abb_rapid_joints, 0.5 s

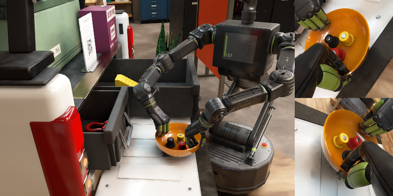R joints 66 21 -64 45 95 -77 -82, 587 -150 38, 4 -6 -100, -10 99 -7, 0, tips 16 37 124, 18 51 124, 5 53 124, -12 55 122, -27 55 108. L joints 76 12 -89 49 104 -64 -49, 570 37 41, -10 17 -98, -15 97 18, 1, tips 14 -35 124, 17 -49 123, 4 -53 124, -13 -57 122, -28 -57 109. Torso joints 175. Camera 1388 430 721, -69 -56 -45, -62 78 -3
T_ROB_R: MoveAbsJ [66.4,21.4,-63.8,44.7,95.1,-77.4,-82.0], vmax, fine, tool0;
T_ROB_R: g_MoveTo 0.5;
T_ROB_R: Set_thumb [15.8,36.5,124.1];
T_ROB_R: Set_index [18.0,50.6,123.6];
T_ROB_R: Set_middle [5.0,53.3,123.5];
T_ROB_R: Set_ring [-12.4,54.9,121.7];
T_ROB_R: Set_little [-26.8,55.0,108.5];
T_ROB_L: MoveAbsJ [76.0,12.3,-89.2,48.9,103.9,-63.7,-49.3], vmax, fine, tool0;
T_ROB_L: g_MoveTo 0.7;
T_ROB_L: Set_thumb [14.4,-35.2,124.1];
T_ROB_L: Set_index [17.4,-49.0,122.6];
T_ROB_L: Set_middle [4.4,-52.9,123.7];
T_ROB_L: Set_ring [-12.5,-57.1,122.3];
T_ROB_L: Set_little [-27.6,-57.2,109.5];
Set_torso [174.9];

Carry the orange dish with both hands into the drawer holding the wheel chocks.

T_ROB_R: MoveAbsJ [73.0,29.9,-64.4,63.6,97.2,-80.5,-62.4], vmax, fine, tool0;
T_ROB_R: g_MoveTo 0.0;
T_ROB_R: Set_thumb [18.9,71.4,106.1];
T_ROB_R: Set_index [19.9,35.0,115.8];
T_ROB_R: Set_middle [5.0,46.3,120.4];
T_ROB_R: Set_ring [-12.0,47.7,118.8];
T_ROB_R: Set_little [-26.7,54.6,108.3];
T_ROB_L: MoveAbsJ [85.5,13.5,-86.4,52.8,106.6,-74.4,-48.0], vmax, fine, tool0;
T_ROB_L: g_MoveTo 0.0;
T_ROB_L: Set_thumb [19.4,-71.3,106.1];
T_ROB_L: Set_index [19.9,-36.3,116.4];
T_ROB_L: Set_middle [5.0,-45.4,119.7];
T_ROB_L: Set_ring [-11.7,-49.9,119.2];
T_ROB_L: Set_little [-28.6,-54.3,108.5];
Set_torso [176.3];
